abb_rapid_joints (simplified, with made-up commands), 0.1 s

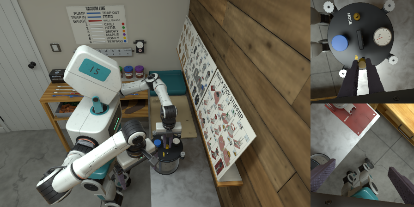R joints 162 50 -126 88 -49 115 -101, 359 -338 1294, 0 0 -100, -72 -70 0, 128. L joints 115 2 -95 73 -65 94 -8, 446 -44 1115, -1 1 -100, 98 19 -1, 18. Torso joints 394. Base. Camera 481 -702 1997, -11 75 -66, 99 15 -1
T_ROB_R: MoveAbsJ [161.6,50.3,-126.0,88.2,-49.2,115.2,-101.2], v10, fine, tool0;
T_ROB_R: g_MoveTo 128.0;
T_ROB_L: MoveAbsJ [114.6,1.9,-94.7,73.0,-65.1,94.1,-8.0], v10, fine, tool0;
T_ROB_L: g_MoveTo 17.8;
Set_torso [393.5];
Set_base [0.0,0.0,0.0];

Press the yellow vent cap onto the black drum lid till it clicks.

T_ROB_L: MoveAbsJ [113.4,2.3,-95.4,74.2,-66.4,92.3,-7.5], v150, fine, tool0;
T_ROB_L: g_MoveTo 0.5;
Set_base [0.1,0.0,0.0];
